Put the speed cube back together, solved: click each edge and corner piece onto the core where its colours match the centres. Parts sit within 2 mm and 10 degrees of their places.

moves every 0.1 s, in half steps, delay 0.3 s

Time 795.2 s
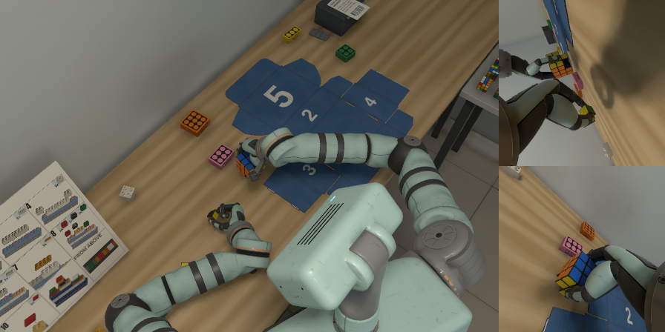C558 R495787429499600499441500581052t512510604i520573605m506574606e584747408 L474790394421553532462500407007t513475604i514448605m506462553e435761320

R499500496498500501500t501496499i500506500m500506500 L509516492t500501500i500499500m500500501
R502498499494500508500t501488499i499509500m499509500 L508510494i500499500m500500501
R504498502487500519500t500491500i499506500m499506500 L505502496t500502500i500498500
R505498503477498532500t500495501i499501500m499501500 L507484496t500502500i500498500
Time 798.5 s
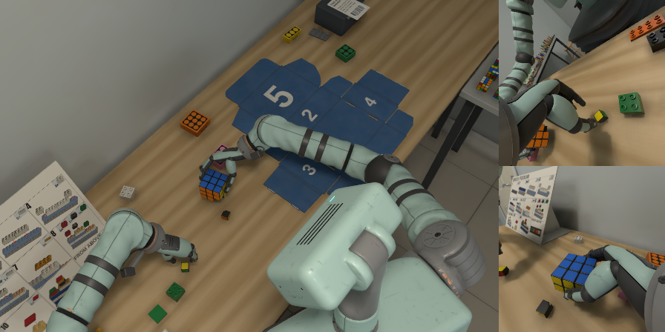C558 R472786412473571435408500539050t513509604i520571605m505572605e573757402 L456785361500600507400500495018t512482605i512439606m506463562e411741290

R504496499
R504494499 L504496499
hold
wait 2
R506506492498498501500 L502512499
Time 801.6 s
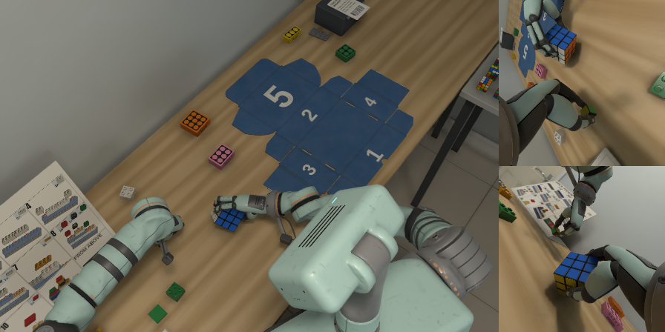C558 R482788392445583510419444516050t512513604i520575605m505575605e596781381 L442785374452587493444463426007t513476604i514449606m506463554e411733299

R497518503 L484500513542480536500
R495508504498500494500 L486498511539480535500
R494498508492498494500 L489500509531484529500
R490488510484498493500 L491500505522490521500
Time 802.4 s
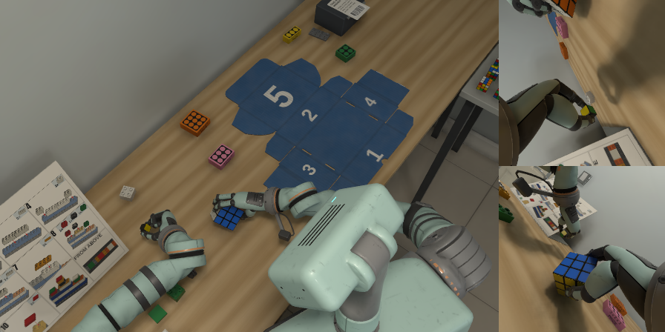C558 R481787394448585505417448519050t514512604i520574605m505574605e595779384 L433784381418555514481496402007t513476604i514449606m506462552e416749297

R461454516455482480500t503543483m499475493e431432548
R449458510455478480500e415436535
R445456509457478479500t503542484i499475496e401442521
R448458506458478477500
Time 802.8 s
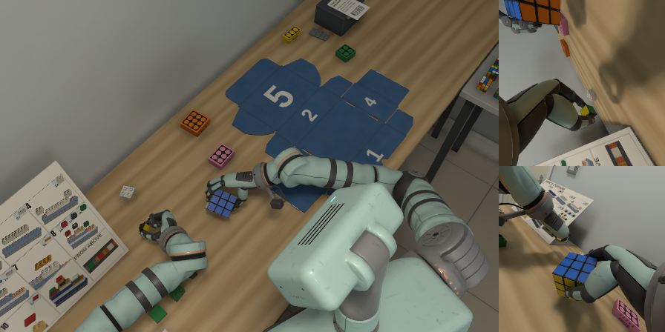C558 R477779397461588472409468527050t513511604i520574605m505574605e587764399 L433783381416553514482497402007t513476604i514449606m506462552e416750297

R457466501465484482500
R470474501474490487500t503542485i498476497m500476494
R487484500t503541485i498477497 Lt502489497
Rm500477494
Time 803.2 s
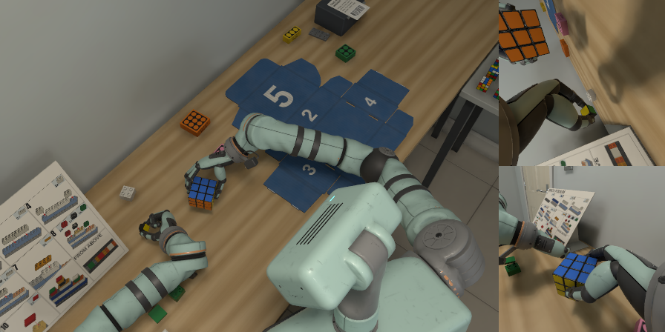C558 R466770399483578439402492517050t513511604i520573605m505573605e566751404 L432783381416553514482497402007t513476604i514449606m506462552e416751297

Rt504541486i498478497
hold
R504500499t505543484i498477497 L500496497
R519518498 L485488491491500495500
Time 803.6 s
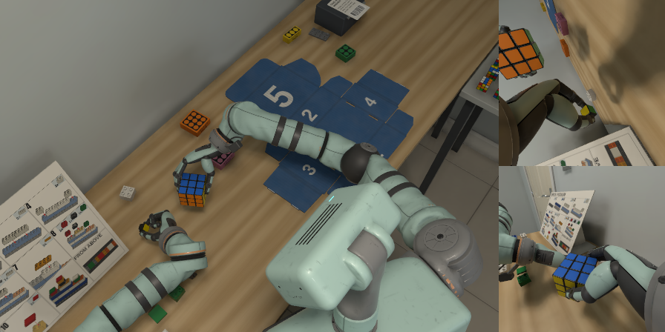C558 R462767398491571430401500513050t511511604i520573605m506573605e558746403 L432783381416553514482497402007t513476604i514449606m506462552e416750297

R536540497500502500500 L468478482481498487500
R556564496499502498500 L448464470477498485500
R567580497t504534490i499483498m499482496 L429454460480498488500e467418450
R559576496t501512499i500494500m500494500 L421450454497500497500
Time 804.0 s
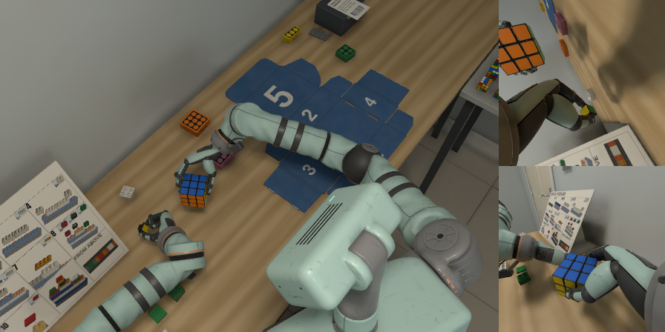C558 R463769398490571430401500514050t511511604i520573605m506573605e560748403 L431783380417555513481494402007t514476604i514449606m506462552e415749296

R543564496502502499500t500499500i500501500m500501500 L424454451515500509500
R524542498t500499500 L440466461523500515500
R512524498t500499500i500502500m500502500 L460478473523502515500
R504510499t500499500i500502500m500502500 L481488487513502510500
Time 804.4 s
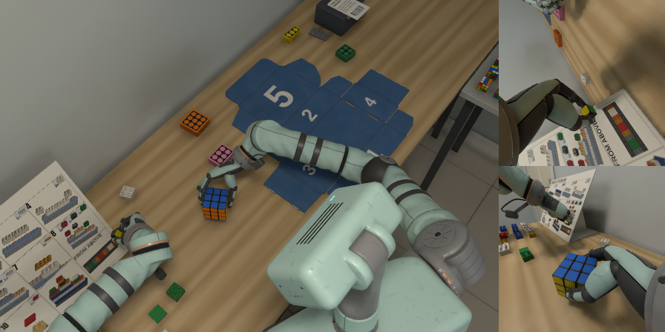C558 R476785398490571430401500515051t511510604i521573605m506574605e572758401 L416774372422562506481485403007t514476604i514449606m506462552e409733284

R502500499502500499500t501496499i500506500m500506500
R502496499514500499500t501488499i500509500m500509500
R502494496527498496500t501492500i500506500m500506500
R501492492541498493500t501496501i499501500m500501500
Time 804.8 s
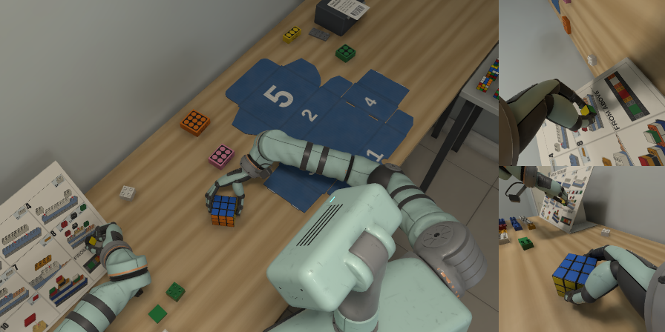C558 R479792398490571431401501516056t511507604i521575605m506576606e575762399 L406769366417553515481498402007t514476604i514449606m506462552e408728271

R501492492551500492500i499497500m499497499
R498492491555500494500t501502500i500496500m499496499
R500494490556498493500i500497500m500496500
R501496492556498490500t500501500i500498500
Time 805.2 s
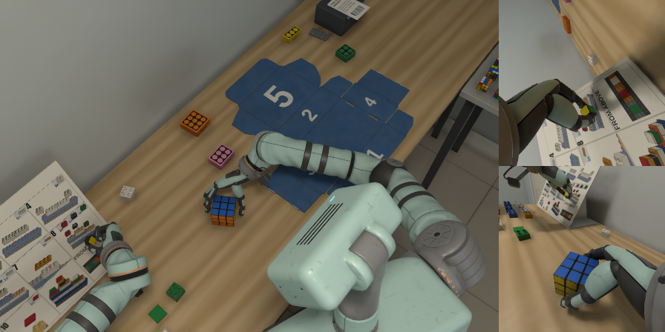C558 R479792398493584446401501515072t512498604i520583605m506583606e576759401 L406769366416553515481498402007t514476604i514449606m506462552e408728271

R501496492556500490500
R500496490556500493500 L502496499
R500496490556498493500
R501498492555498491500
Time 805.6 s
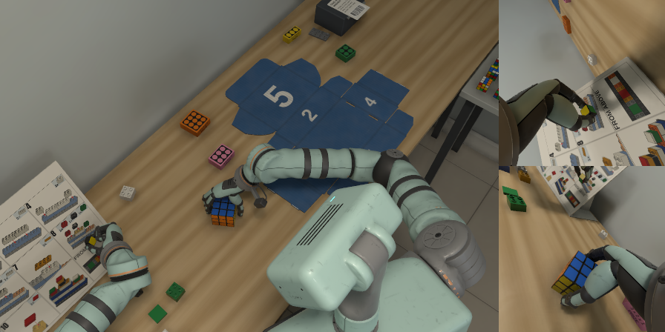C558 R478792397498599486401500515066t513500604i520579605m506578605e576754404 L406769366416553515481498402007t514476604i514449606m506462552e408728271

R501498492555500491500
R500500490555500491500
R501500492555498491500t500502500i500497500m500497500
R501500494546500493500t500508500i500492500m500492500
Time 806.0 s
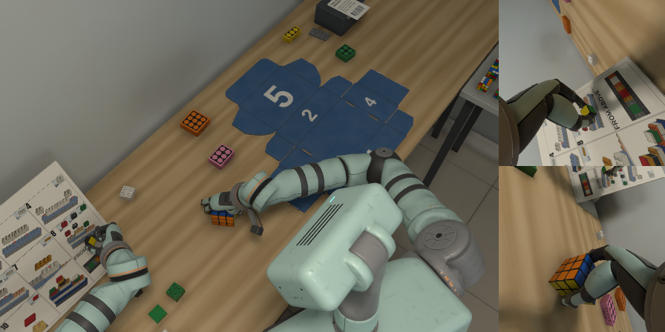C558 R478792397504596528401500514066t513500605i520578605m506578605e570753404 L406769366416553515481498402007t514476604i514449606m506462552e408728271

R501500494535500495500t500512500i500488500m500488500 L506494501499500498500
R502500496519500498500t500511500i500488500m500489500 L522490511498500488500
R503498497507500499500t500501500i500501500m500500499 L542484523497498477500
Rt501520498i499492500m499492498 L564478538492498462500
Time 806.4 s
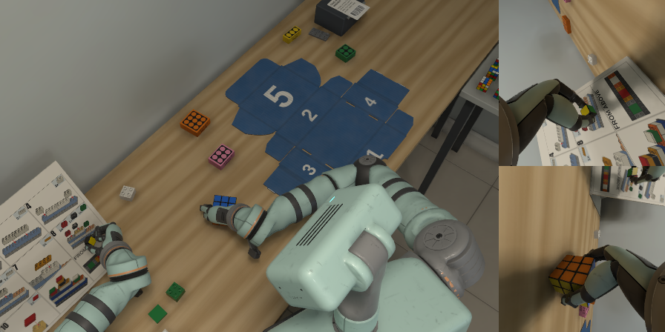C558 R478792396509577563401500514060t513502605i520575605m506575605e563756400 L406769366416553515481498402007t514476604i514449606m506462552e408728271

R503496500t503540491i498483498m499483495 L583474548491500454500
R503484500t505551481i498474495m499475492 L593480554492500458500
R504468502497500500500i498473494 L597492555495500468500e516516593
R508448519488500502500t504550480i498471493m499472491 L600506556496500480500
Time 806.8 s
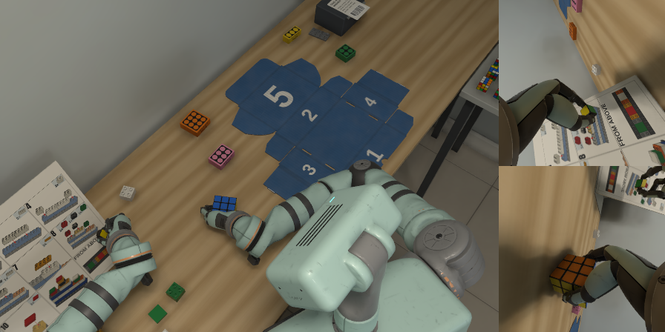C558 R478792396510571570401500514053t513506605i520571606m506571605e561757399 L415767371427567512482498402007t514476604i514449606m506462552e408729278

R514432540480500504500 L602516556498500488500
R525424565467500504500 L604528555501500502500
R532424587458500506500t504548480i498472493m500474491 L601538552503500516500
R535432600464500506500t503545484i499475495m500476493 L597548550506502526500
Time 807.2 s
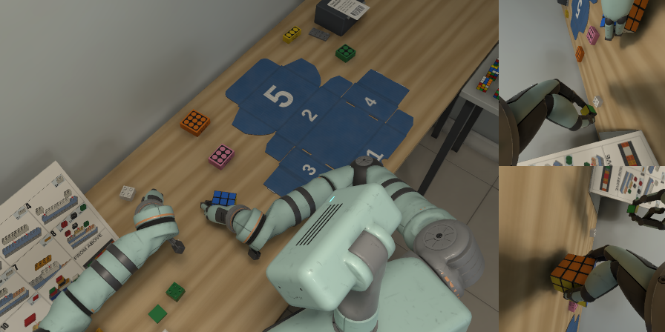C558 R478786398509573567401500514050t513509605i520571606m505571605e562754401 L436767383446584508481497402007t514476604i514449606m506462552e411732298

R537446606478500505500t503541487i499477496m500478494 L596558548508502535500
R537468606496500501500t502539488i499478496m499479494 L591564545508502542500
R537488606513500500500t502537490i498480497m499480495 L583566541510500544500e604546567
R535510600532502498500t502536490m499481495 L561562533511496535500e592536549
